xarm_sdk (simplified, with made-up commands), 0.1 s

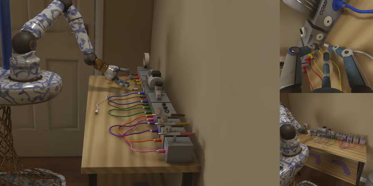R 591 188 49, 84 1 -54, -54 0 -84, 23, tips 0 -32 146, 11 7 147, -12 6 146. Base. Camera 421 -1585 660, 13 93 -35, 99 -11 6
arm.set_servo_cartesian([590.5, 188.3, 48.6, -123.0, 0.5, -89.6])
arm.set_gripper_position(138)
arm.move_thumb(0.0, -32.3, 146.4)
arm.move_index(11.4, 6.6, 146.7)
arm.move_middle(-11.6, 6.3, 146.2)
base.move(0.0, 0.0, 0.0)

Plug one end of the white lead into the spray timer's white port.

arm.set_servo_cartesian([593.0, 188.6, 47.2, -123.5, 0.4, -87.8])
arm.set_gripper_position(137)
arm.move_index(11.5, 6.8, 146.7)
arm.move_middle(-11.7, 6.6, 146.2)
